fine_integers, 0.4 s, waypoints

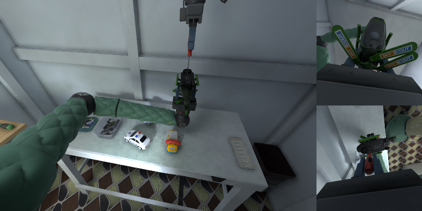R 674 -23 559, -2 -6 -100, -100 2 2, 22. L 651 -29 395, 0 1 100, -1 100 -1, 57. Base. Head 9 39. Camera 149 14 690, 76 13 -64, 16 -99 0
67377,-2310,55884,21553,-22034,499,2158,65094,-2903,39493,-61,31,93,5679,0,0,0,1645,6808

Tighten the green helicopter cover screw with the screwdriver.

66911,-2141,55491,9127,-29597,882,0,65053,-2941,39885,-71,-20,93,4720,-5,-2,-1,1649,6802
